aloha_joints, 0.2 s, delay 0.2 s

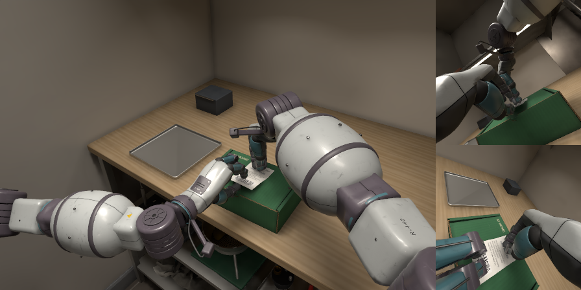R joints 89 29 -77 87 63 -56 18, 814 17 100, 1 0 -100, 76 65 1, 0, tips 20 53 152, 30 63 154, 6 61 153. L joints 53 33 -67 118 -44 -72 81, 705 15 119, 82 1 -57, -57 0 -82, 16, tips 21 -40 153, 29 -76 154, 6 -76 154. Torso joints 513. Base. Camera 188 -345 660, 64 52 -56, 60 -80 -5
[0.925, 0.578, -1.170, 2.061, -0.770, -1.250, 1.412, 0.13, 0.021, -0.040, 0.153, 0.029, -0.076, 0.154, 0.006, -0.076, 0.154, 1.561, 0.515, -1.344, 1.515, 1.097, -0.986, 0.306, 0.00, 0.020, 0.053, 0.152, 0.030, 0.063, 0.154, 0.006, 0.061, 0.153, 0.513, 0.000, 0.000, 0.000]

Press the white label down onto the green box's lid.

[0.915, 0.608, -1.172, 2.125, -0.767, -1.281, 1.395, 0.30, 0.021, -0.029, 0.153, 0.029, -0.087, 0.154, 0.006, -0.087, 0.154, 1.553, 0.518, -1.351, 1.566, 1.056, -1.002, 0.361, 0.00, 0.025, 0.075, 0.142, 0.029, 0.046, 0.147, 0.006, 0.056, 0.151, 0.512, 0.000, 0.000, 0.000]
